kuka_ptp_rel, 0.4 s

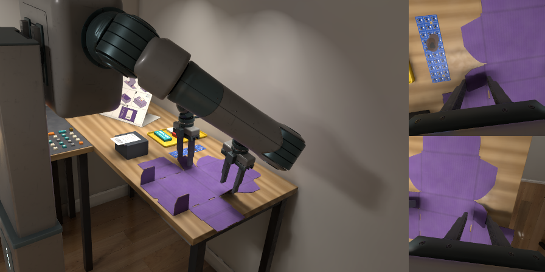R joints 54 34 -85 93 63 -69 59, 561 -146 57, 0 15 -99, 1 -99 -15, 55. L joints 72 26 -117 90 72 -53 74, 557 130 33, 0 -6 -100, 1 -100 6, 61. Torso joints 927. Base. Camera -283 -891 766, 62 67 -42, 76 -64 10

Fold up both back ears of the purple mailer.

R: PTP_REL {A1 -1.34, A2 -2.29, A3 1.89, A4 -0.40, A5 1.16, A6 2.64, A7 0.18}
R: GRIP(49.4)
L: PTP_REL {A1 0.01, A2 0.07, A3 0.01, A4 0.02, A5 0.00, A6 0.01, A7 -0.05}
L: GRIP(60.3)
